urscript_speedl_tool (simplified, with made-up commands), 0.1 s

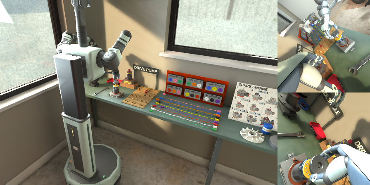R -202 713 1603, -1 100 1, 13 0 99, 49, tips 13 7 104, 20 67 105, 6 68 105, -9 36 47. L -341 626 1802, 0 100 1, -91 0 42, 81, tips 13 10 103, 18 -89 104, 3 -89 105, -11 -90 102. Base. Camera 1638, 1 46 89, 100 -2 0

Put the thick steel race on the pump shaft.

right: speedl(in_tool([-0.001, -0.002, 0.042, 0.00, 0.00, 0.00]), a=5)
right: rq_move(147)
right: set_thumb([0.000, 0.000, 0.000])
right: set_index([0.000, 0.000, 0.000])
right: set_middle([0.000, 0.000, 0.000])
right: set_ring([0.000, 0.000, 0.000])
left: speedl(in_tool([0.000, 0.000, 0.000, 0.00, 0.00, 0.00]), a=5)
left: rq_move(0)
left: set_thumb([0.000, 0.000, 0.000])
left: set_index([0.000, 0.000, 0.000])
left: set_middle([0.000, 0.000, 0.000])
left: set_ring([0.000, 0.000, 0.000])
set_base([0.000, 0.000, 0.00])
